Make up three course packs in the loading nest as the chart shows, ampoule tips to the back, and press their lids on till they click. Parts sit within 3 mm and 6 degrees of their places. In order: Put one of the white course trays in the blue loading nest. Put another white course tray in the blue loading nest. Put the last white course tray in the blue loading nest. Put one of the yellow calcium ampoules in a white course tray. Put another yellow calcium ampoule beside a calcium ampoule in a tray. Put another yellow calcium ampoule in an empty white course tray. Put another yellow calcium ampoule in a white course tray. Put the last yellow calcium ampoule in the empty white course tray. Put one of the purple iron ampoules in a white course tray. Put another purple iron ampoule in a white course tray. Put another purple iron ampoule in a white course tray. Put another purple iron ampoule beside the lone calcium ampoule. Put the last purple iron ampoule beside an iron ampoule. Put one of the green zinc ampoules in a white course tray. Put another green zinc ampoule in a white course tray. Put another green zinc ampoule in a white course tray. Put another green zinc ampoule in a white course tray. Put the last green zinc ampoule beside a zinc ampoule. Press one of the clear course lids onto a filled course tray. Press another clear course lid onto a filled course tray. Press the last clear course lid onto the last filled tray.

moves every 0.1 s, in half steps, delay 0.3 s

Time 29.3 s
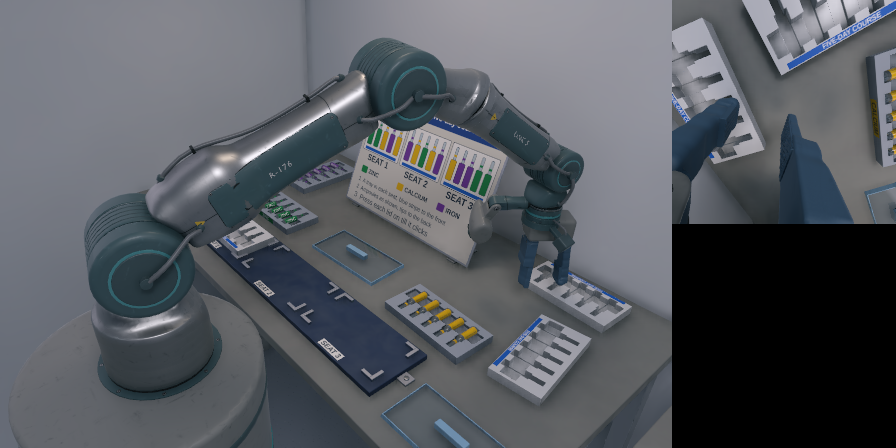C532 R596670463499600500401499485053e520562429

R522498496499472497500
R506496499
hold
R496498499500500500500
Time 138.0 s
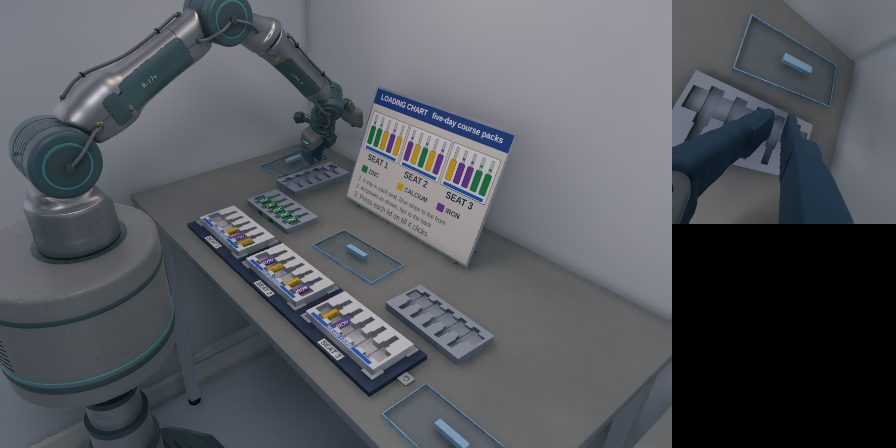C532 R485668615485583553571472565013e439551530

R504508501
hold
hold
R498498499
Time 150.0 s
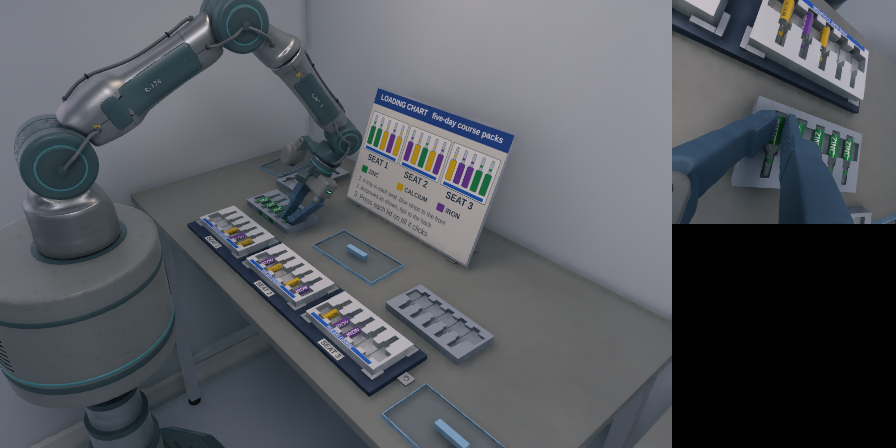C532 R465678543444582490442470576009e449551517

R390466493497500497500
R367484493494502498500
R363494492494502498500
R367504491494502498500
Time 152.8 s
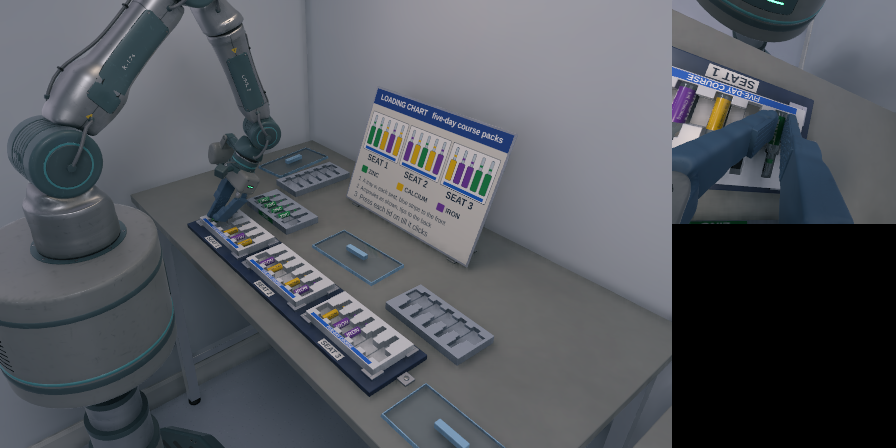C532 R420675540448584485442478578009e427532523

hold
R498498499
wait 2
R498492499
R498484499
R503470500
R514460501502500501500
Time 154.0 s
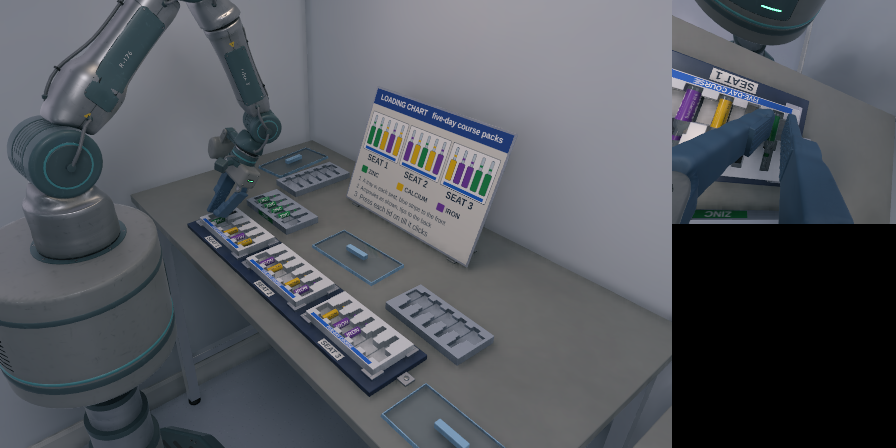C532 R421670540448584486442477578013e426529521

R619500526505498504500
R613506524505498504500
R588518519
R561530512503500503500
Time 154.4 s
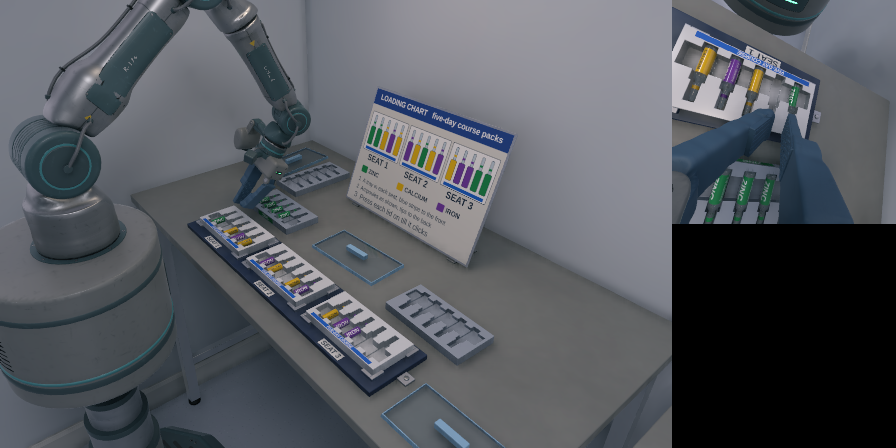C532 R443667545446583488442473577013e436537518

R529528506
R509518502501500498500
R499508502
hold
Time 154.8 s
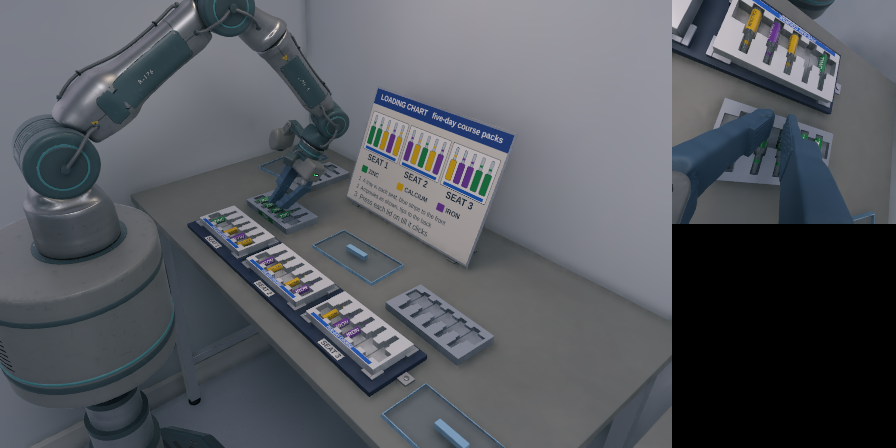C532 R460672549443582490442470576013e445548519

hold
hold
R494506500
R493514502
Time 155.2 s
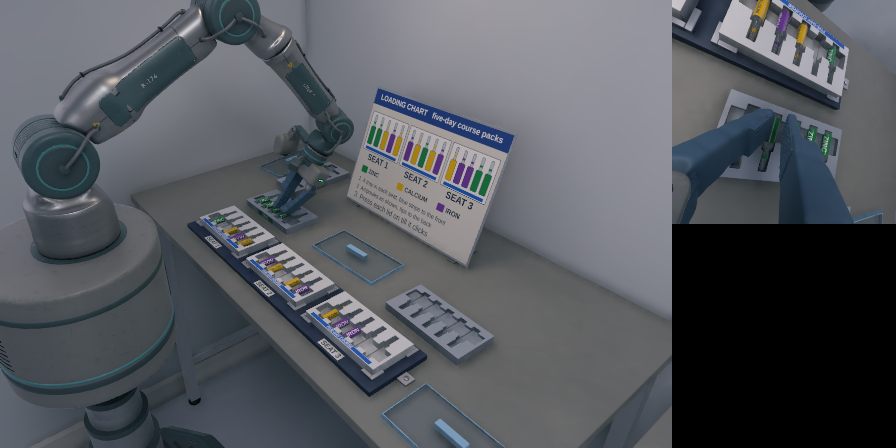C532 R461674549444582490442470576013e445548520

R494518500
R497516500
R498512499
R500506500501500498494
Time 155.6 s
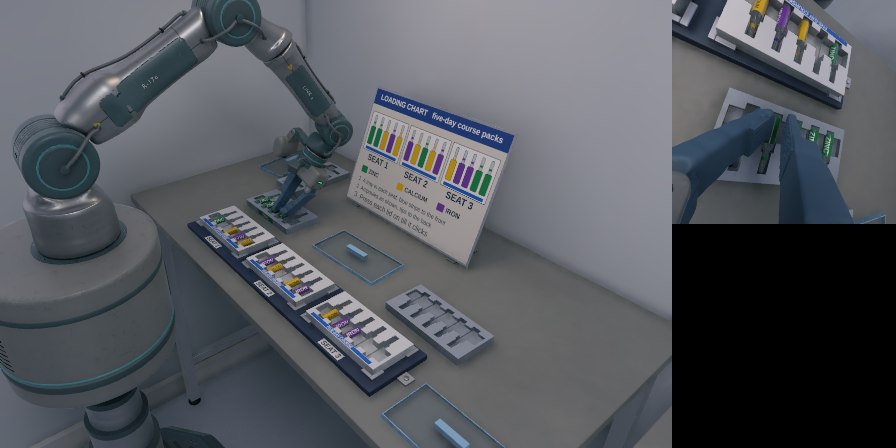C532 R460676549444582490442470576013e445550520

hold
hold
R497500500
R497498500500500500500
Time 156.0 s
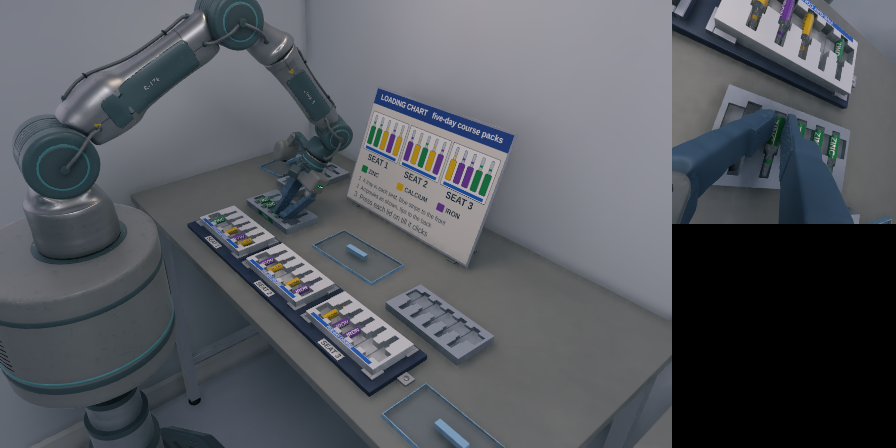C532 R460678549444583490442470575011e446551521

R497492500500500500496
R496484499500500500504
R487464494
R474448488
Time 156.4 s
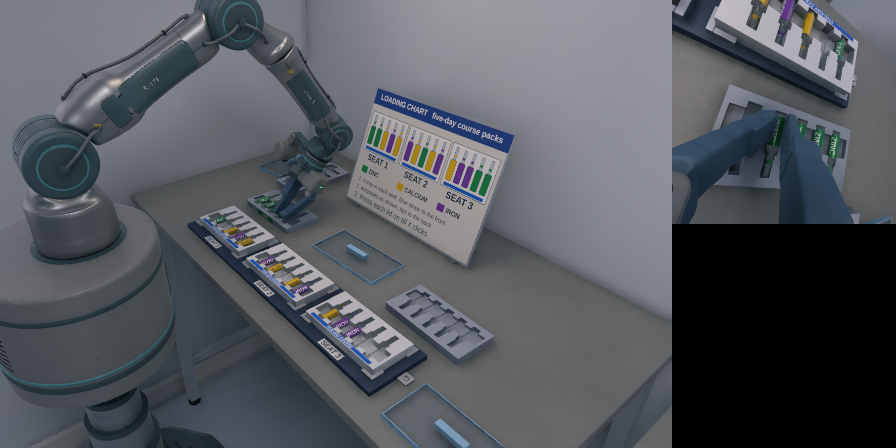C532 R460678550444583490442470576010e446551521

R446448474497500497500
R416462463494502498500
R396480453494502498500
R388492450494502498500
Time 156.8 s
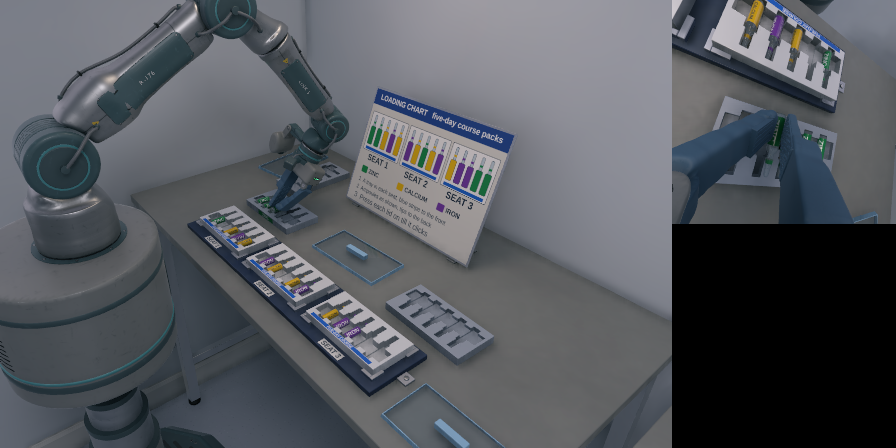C532 R455670547445583490442471576010e441542518

R393504450495502496500
R408510458495502496500
R439510471
R467508484
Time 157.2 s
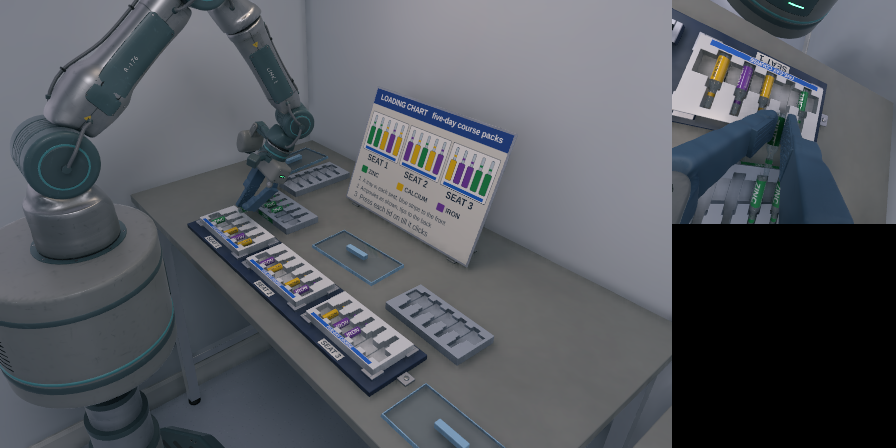C532 R436667539447584488442475577010e433532516

hold
R494500498
hold
hold
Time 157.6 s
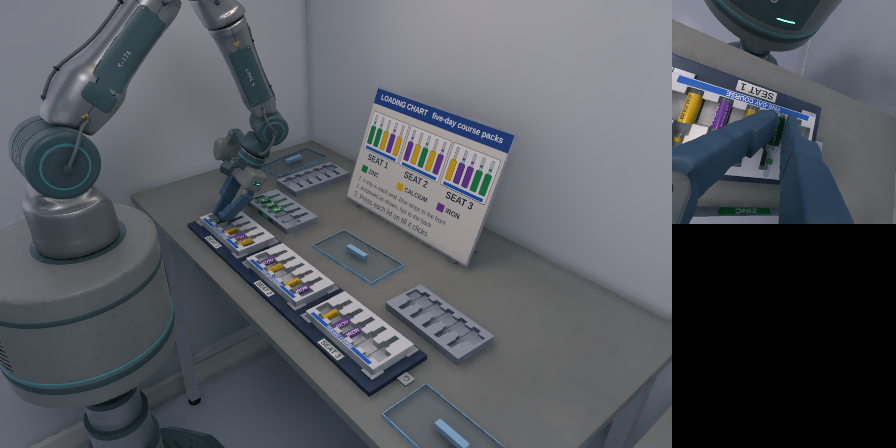C532 R425670533448584487442477578010e428528516

R498506499
R498516499499500502500
R498522499
R498520499
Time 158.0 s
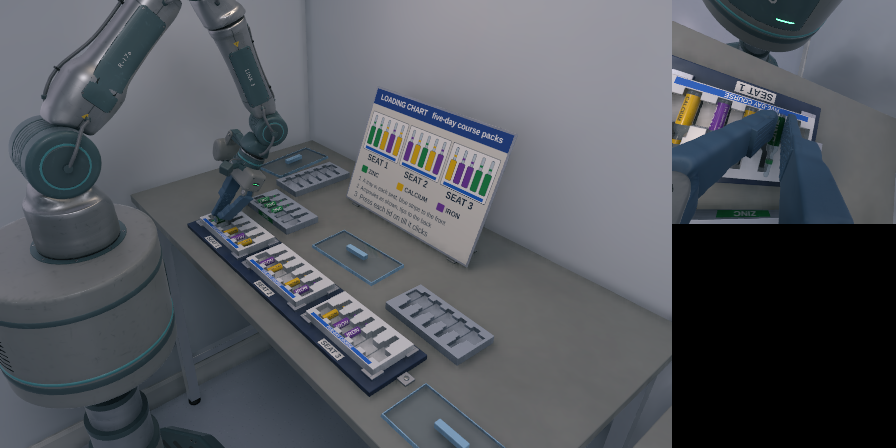C532 R425670533448584487442477578010e429528516

R498512499
R498506499501500498510
R500502500500500500503
hold
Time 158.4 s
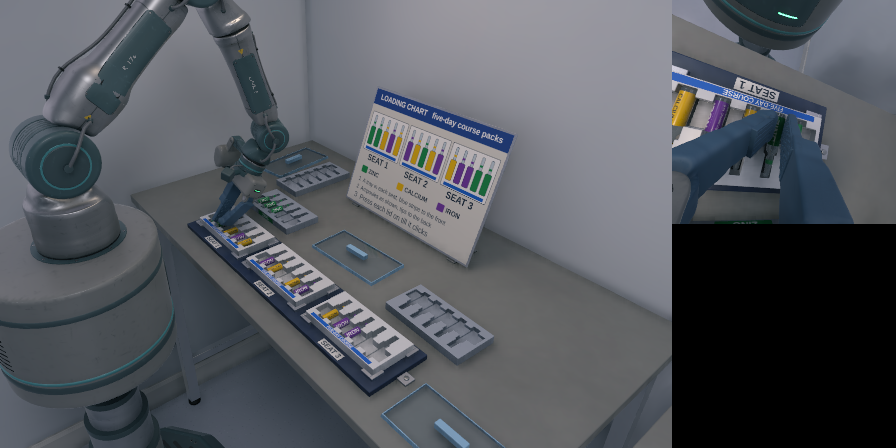C532 R425674533447584486443477578010e431531518

hold
R500500497
hold
hold
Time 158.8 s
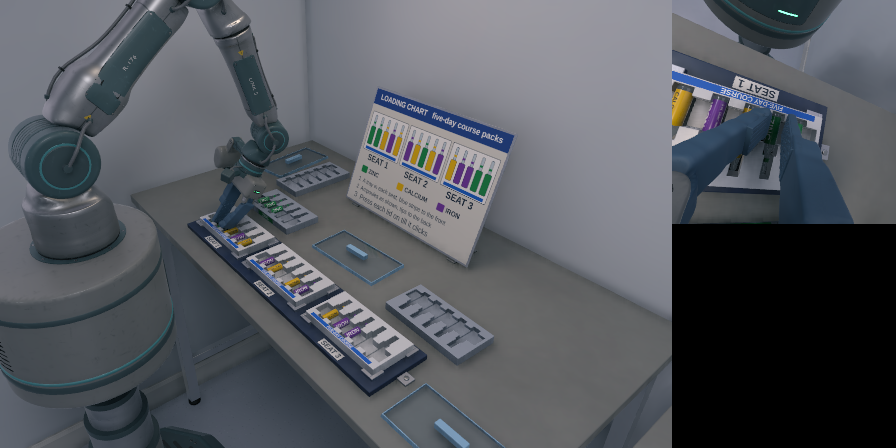C532 R425675534447584486443477578013e431532519

hold
hold
R498490499
R500480500
R506466505
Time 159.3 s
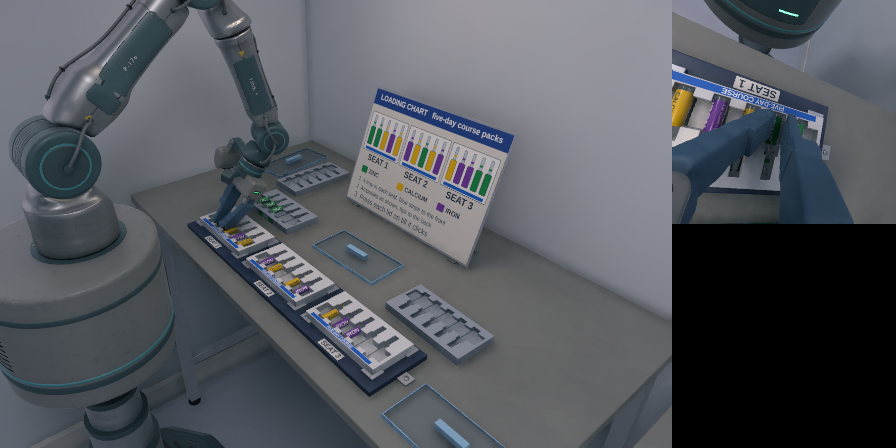C532 R425675533447584486443477578013e431532519

R519458515
R548466536503498503500
R577482557505498504500
R600496573506498505500
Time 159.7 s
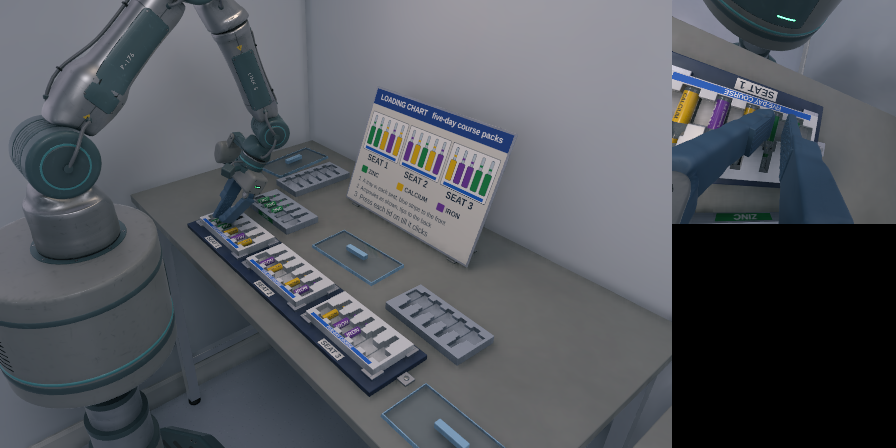C532 R426670534447584486442477578013e430530517

R607502578507498504500
R593516567506498502500
R568528550504498501500
R536530528
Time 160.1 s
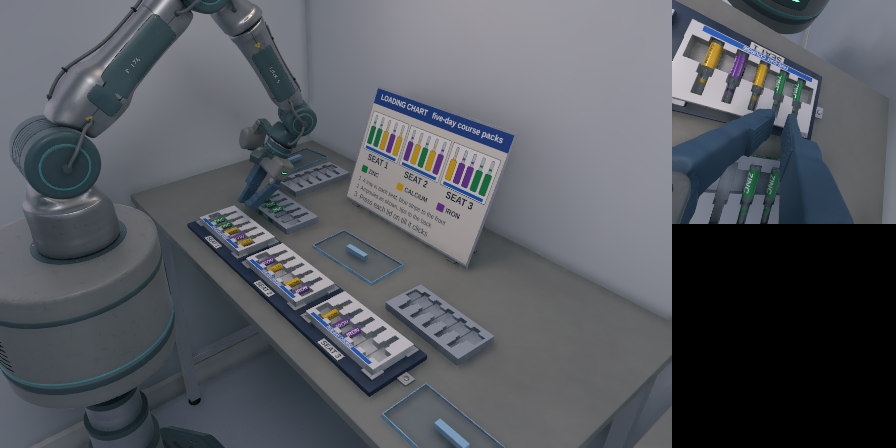C532 R445667549445583489442472576013e436537520

R514522512
hold
hold
hold
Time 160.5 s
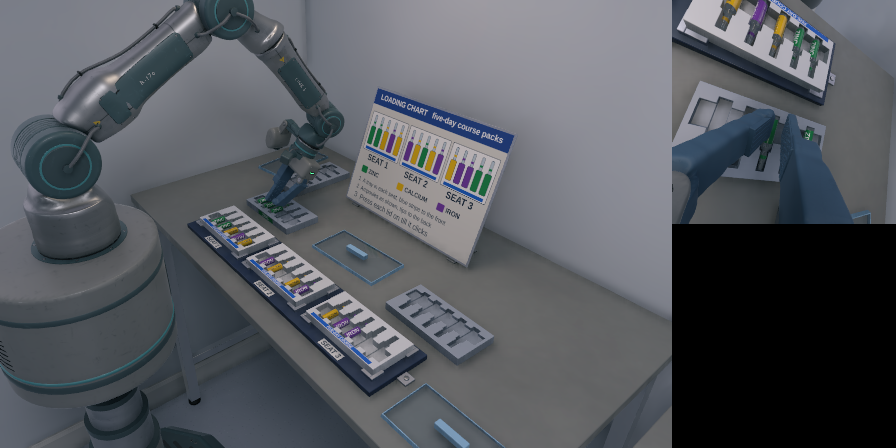C532 R455672556444582489441470575013e441547523

R497500500
hold
hold
R497506500502500501500
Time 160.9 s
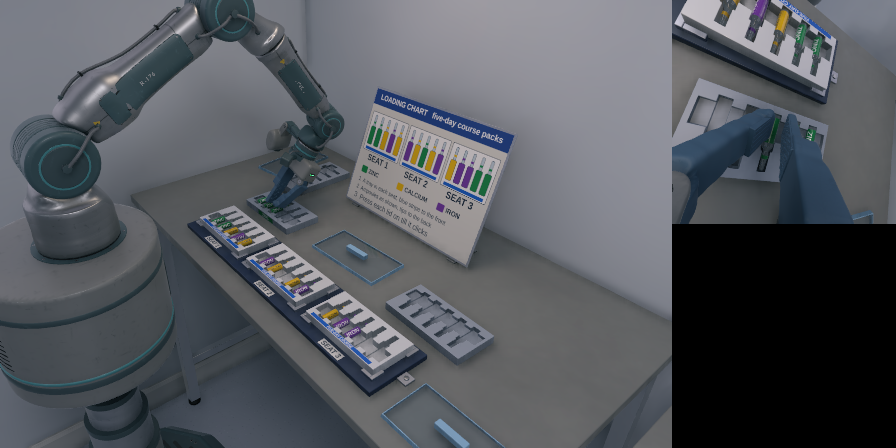C532 R455673556445583490441470575013e442548523

R497514500
R497518500
R498518499
R498512499
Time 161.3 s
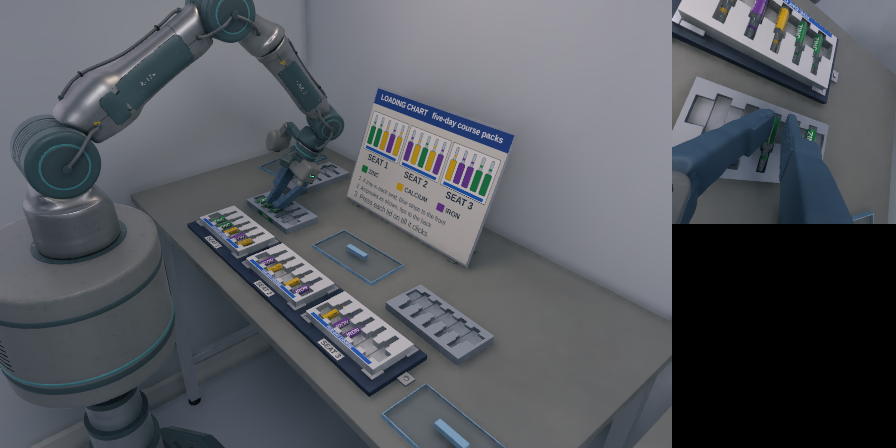C532 R455674556444582490442469575013e442548524

R498506499500500500495
hold
hold
hold
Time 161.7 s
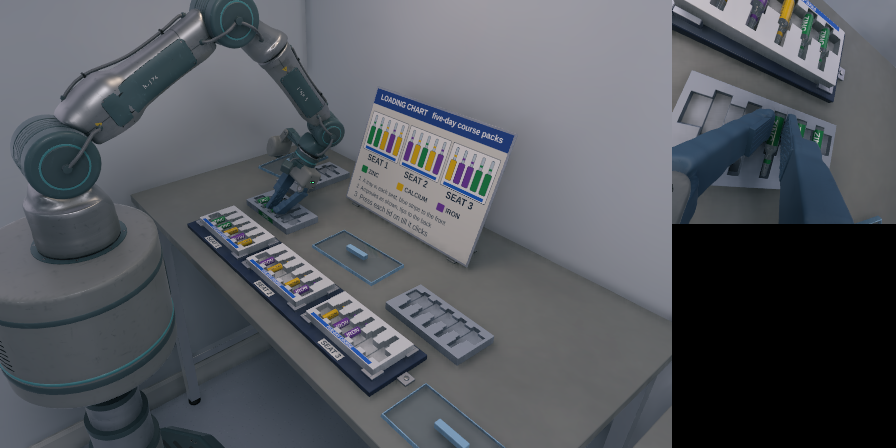C532 R455678556444582490442469575013e443551525

R497500500500500500496
hold
R497498500500500500504
R497492500
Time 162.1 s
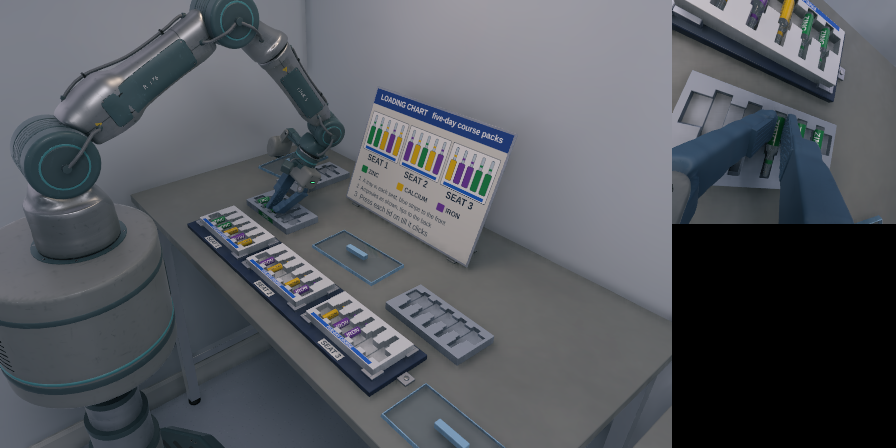C532 R455678556444582490442469575010e443551525

R498482499
R499462486
R503448469498500499500
R506450434
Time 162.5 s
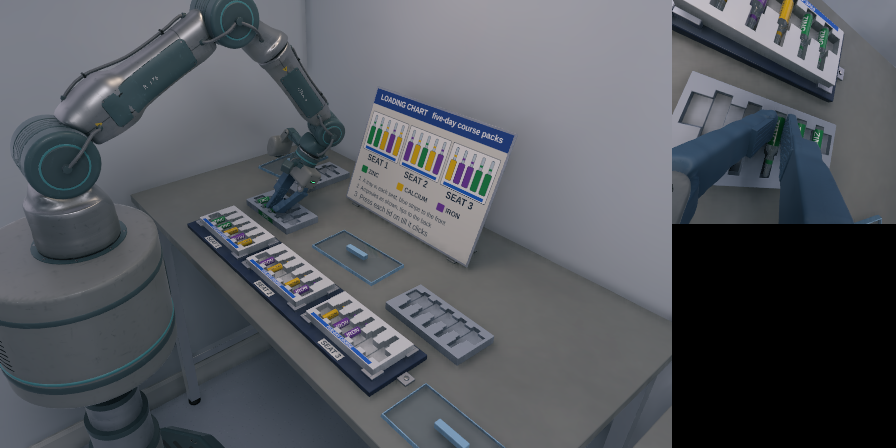C532 R455677556444582490442469575010e443550524

R511462404498502499500
R515480381498502499500
R518490371496500499500
R516498365494500498500
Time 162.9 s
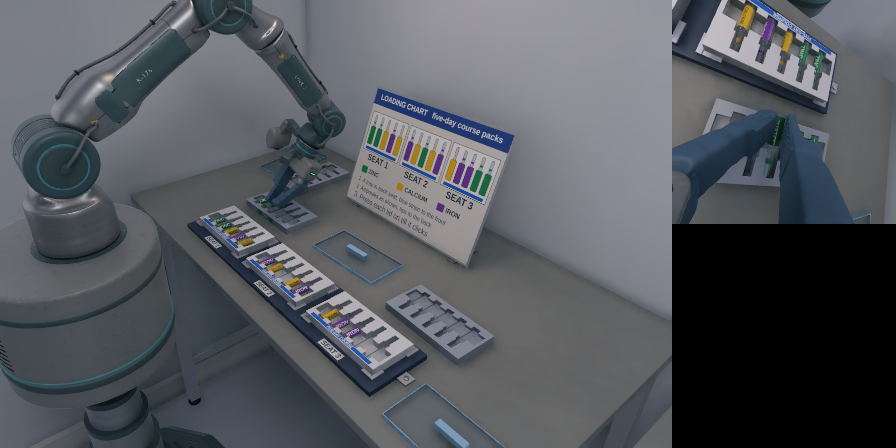C532 R456669547444583490442470576010e441543519

R516500365
R516498365495500496500
R517498366494500498500
R517498369494500498500
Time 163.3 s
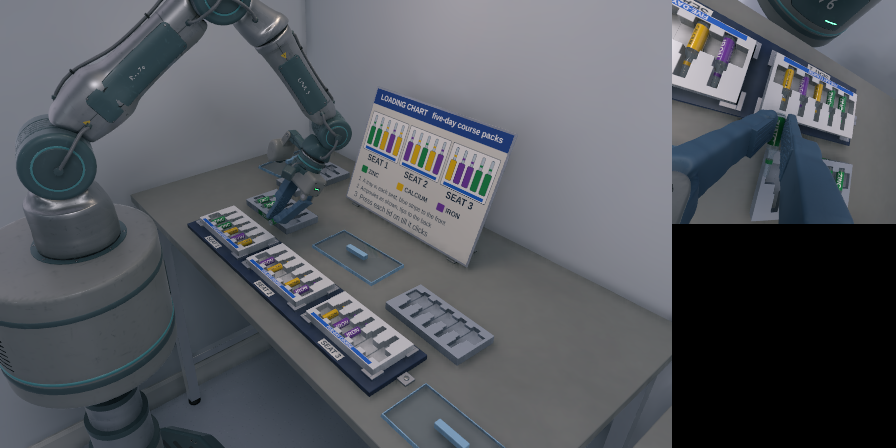C532 R460667521445583490443472577010e444536505

R516502376
R510506398497500497500
R506510428
R504510463
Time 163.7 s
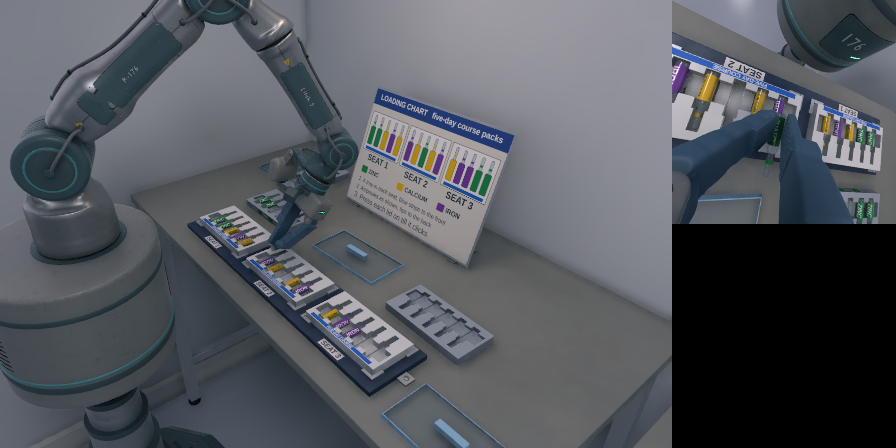C532 R464667492446583489443474578010e448533487

R501508486
R500504497497500500500
R497500500498500499500
hold
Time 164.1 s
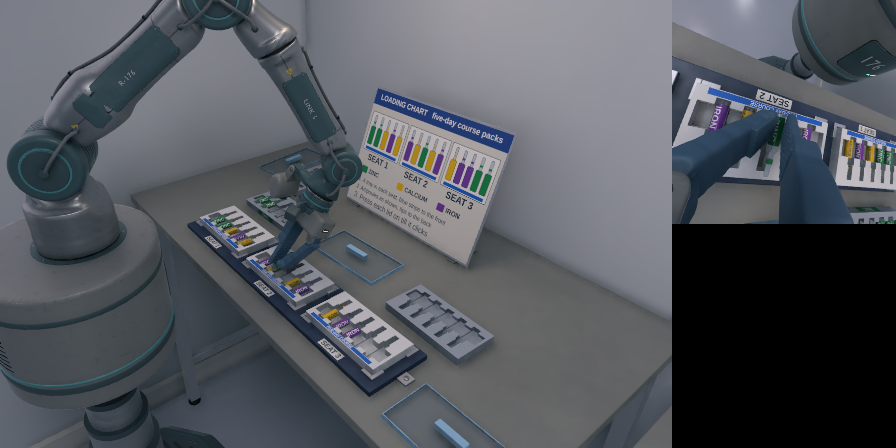C532 R465669482447584488443475578010e450534482

hold
R498508499
R498516499498498499500
R498522499
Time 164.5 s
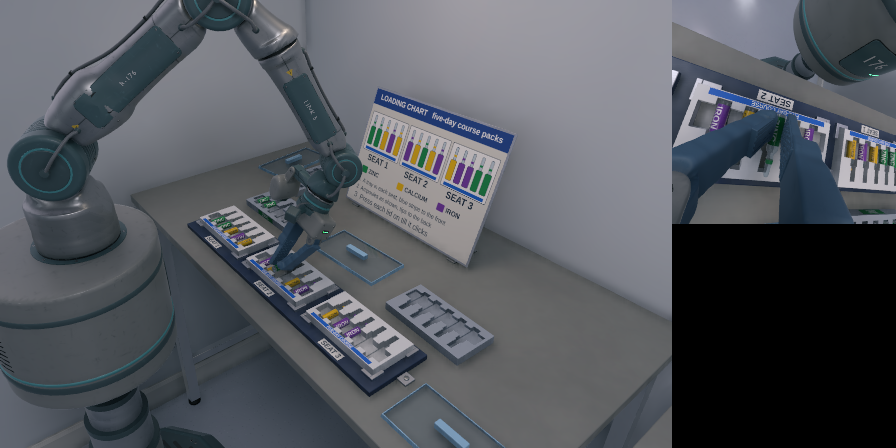C532 R465670482447584487443476578010e450534482

R499518502
R497514500
R497508500500500500510
R497502500500500500503
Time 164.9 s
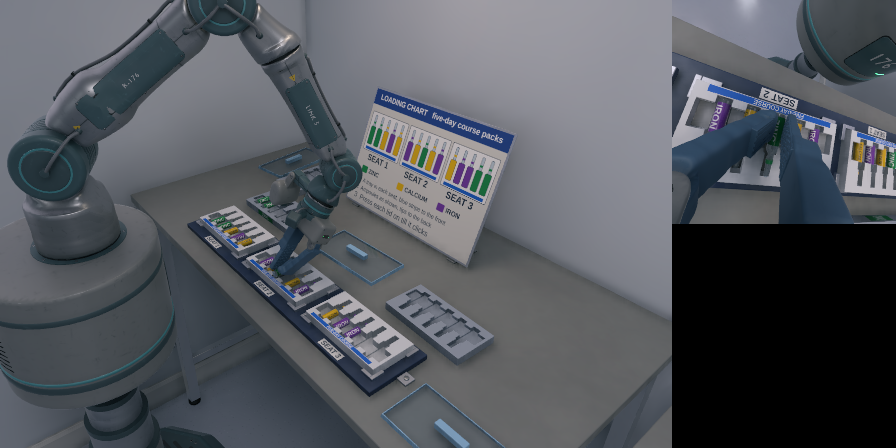C532 R465673482447584486442476578010e451536483

hold
hold
hold
hold
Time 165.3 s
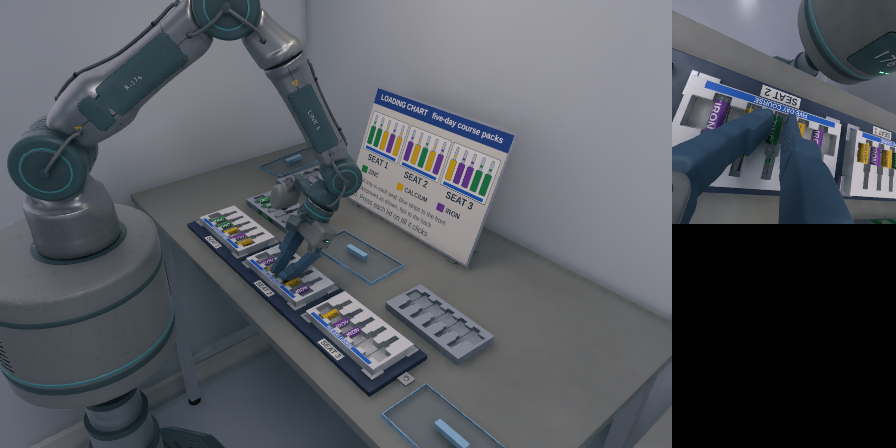C532 R465675482447584486442476578013e453538483

hold
R497490500
R496480502
R494464511
R493456525
R486466561502500501500
R479482596
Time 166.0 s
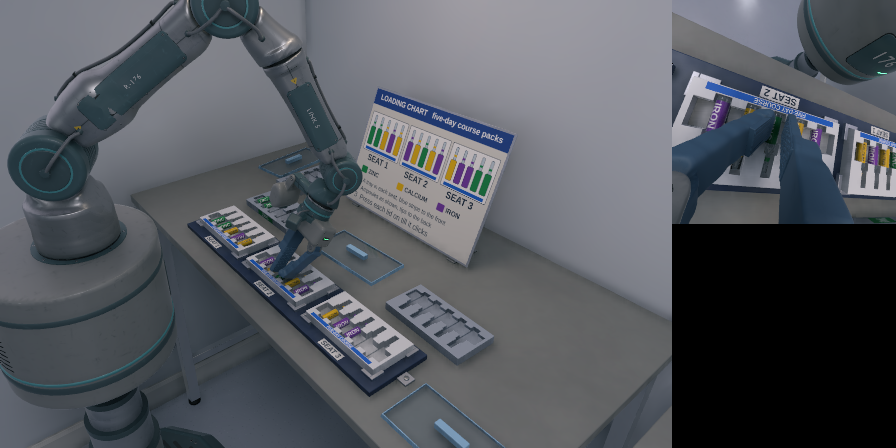C532 R465673482447584486442476578013e452536483

R475494626503500503500
R471496639503500503500
R470498644505500504500
R470498644
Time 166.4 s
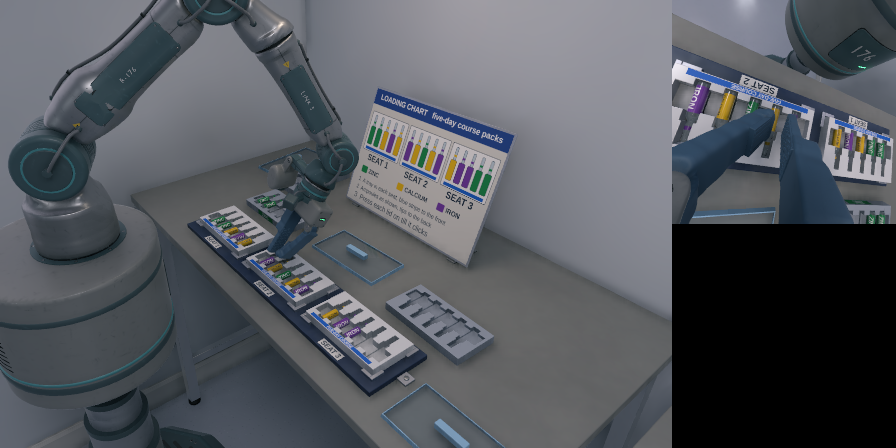C532 R462667496447584486442476578013e446533493

R469498643506500502500
R469498643
R470500642506500502500
R472502639
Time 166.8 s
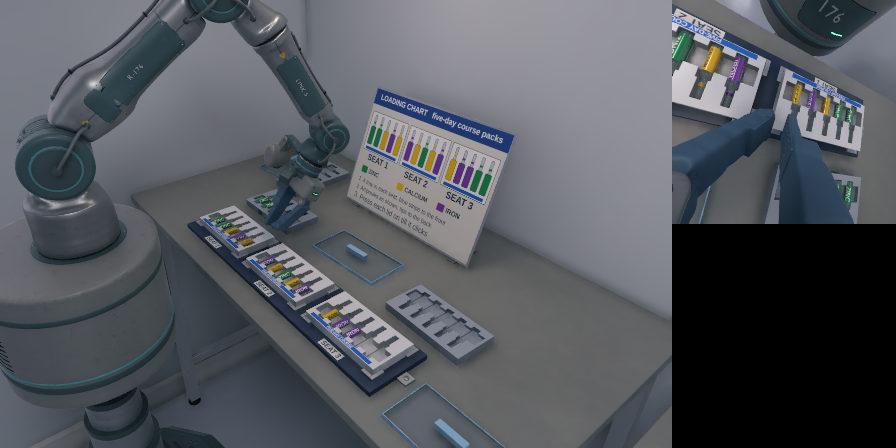C532 R457667525446583487442474577013e442536509

R475516615504500501500
R481528587504500501500
R489530549
R496522520
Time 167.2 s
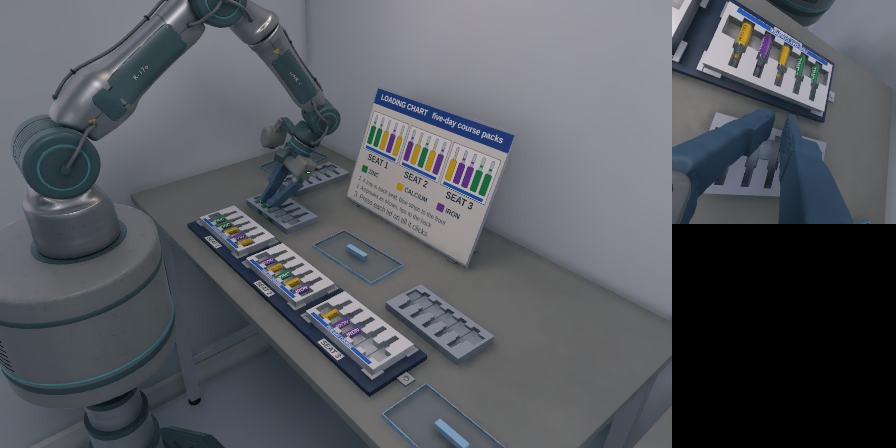C532 R452668554445583488441472576013e438543523

R499512502
hold
hold
hold
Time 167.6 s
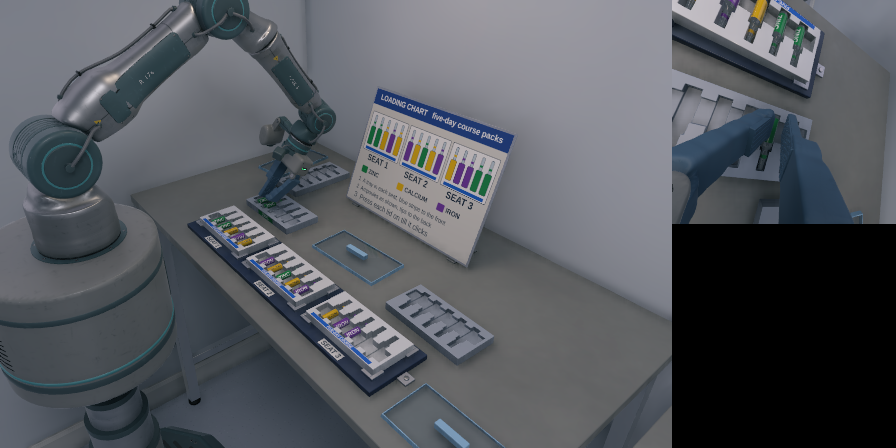C532 R450673563444582489441471575013e438548527

R497506500
R499514502
R499518502
R498516499
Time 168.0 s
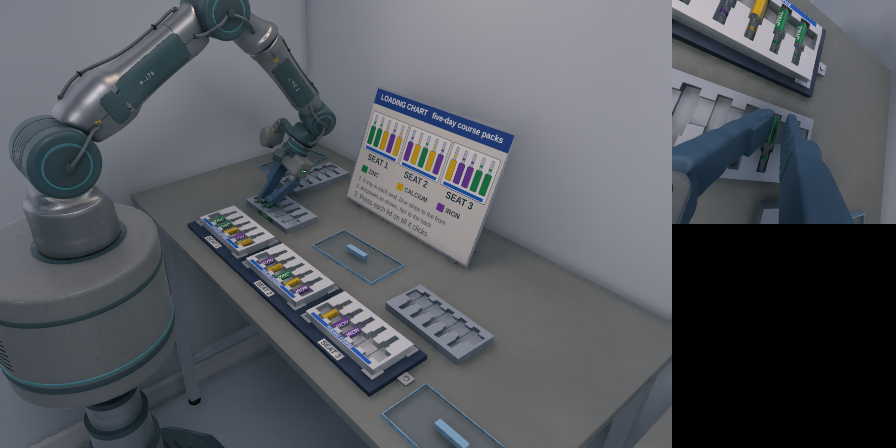C532 R450674563444582490442470575013e439548527

R498512499
R498506499500500500495
hold
hold
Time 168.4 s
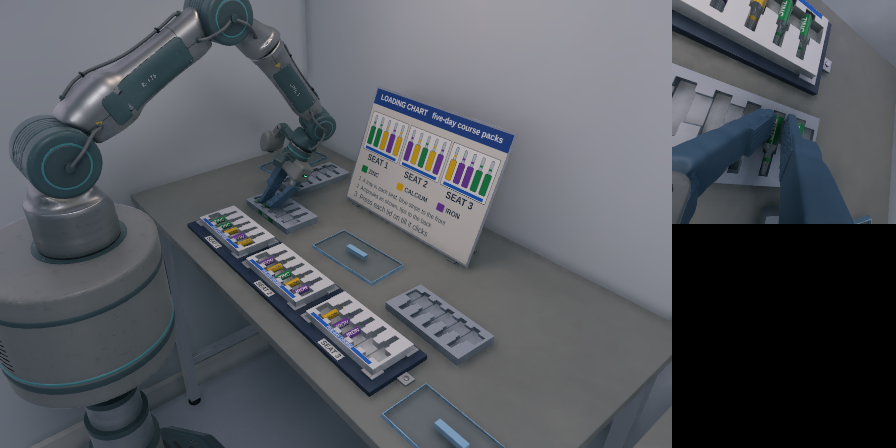C532 R450677563444582490442470575013e440551528

hold
R498500499501500498496
R498500499501500498496
R498498499
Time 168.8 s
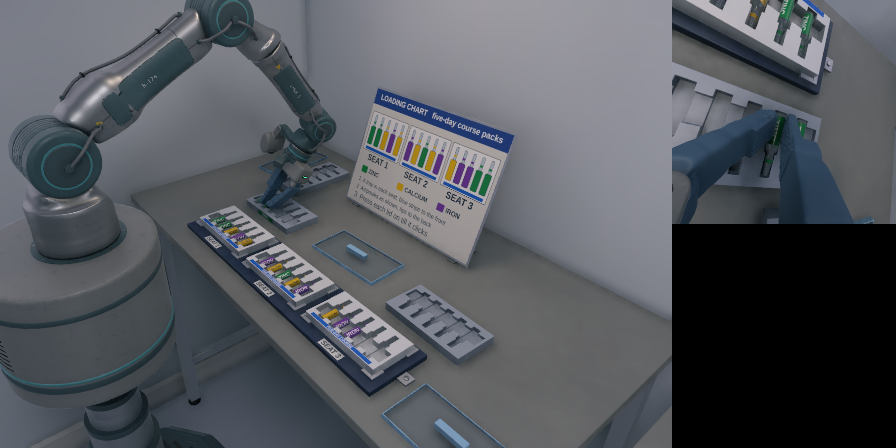C532 R450678563444582490442470576010e440551529

R498490499500498500504
R498480496
R504458483500500500500
R513442461
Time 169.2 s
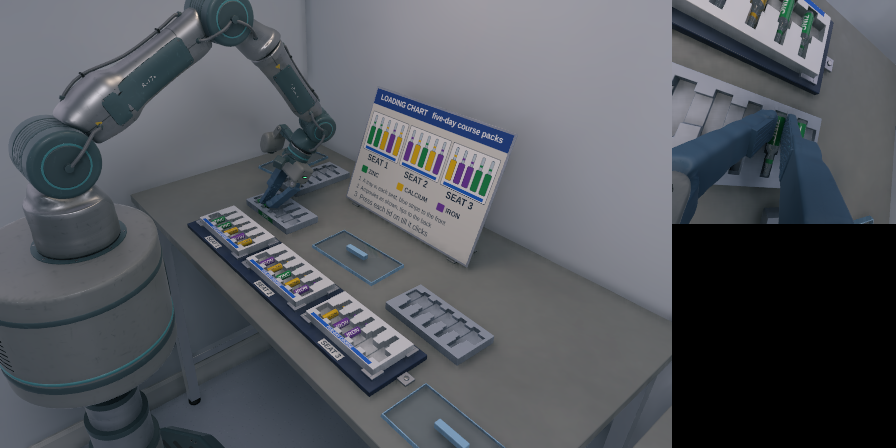C532 R450678563445583490441470575010e440551528

R529448424
R542468393
R552486373497500500500
R555494368496500499500
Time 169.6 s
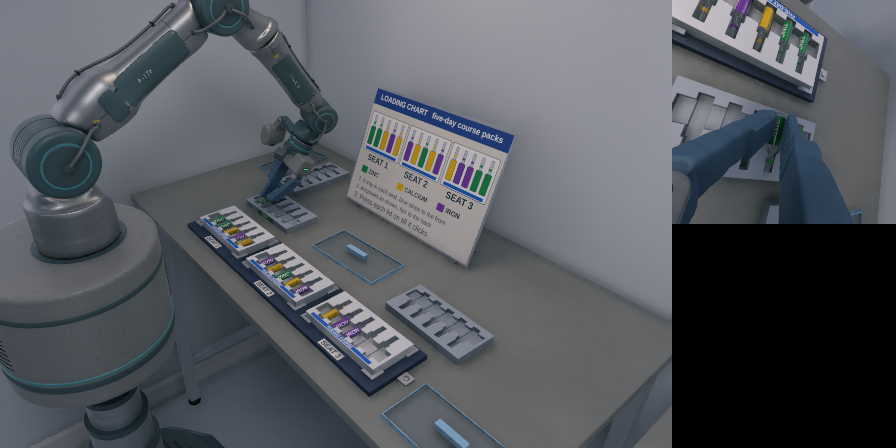C532 R452670558445583490441470575010e439545525

R555498365
R554498365497500497500
R554498365497500497500
R555500366
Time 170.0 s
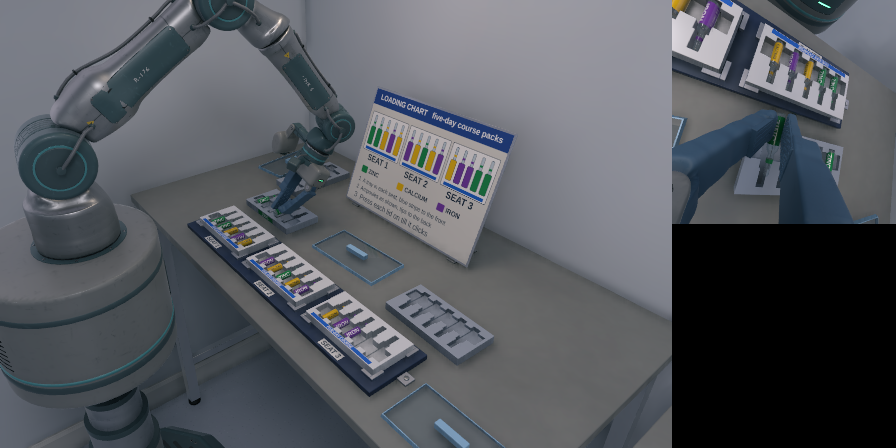C532 R463667533445583490442470576010e444540511

R556500364496500499500
R556500364494500498500
R554498366
R554498366497500497500
